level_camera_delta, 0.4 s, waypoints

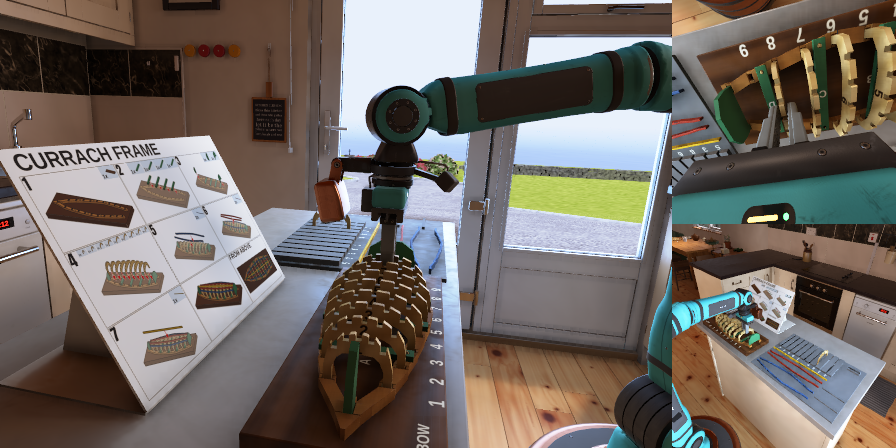R 90 221 694, 0 100 0, -21 0 -98, 12. Camera 309, 1 23 97, 100 -3 0

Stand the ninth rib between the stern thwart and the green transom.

R498448507500500500500
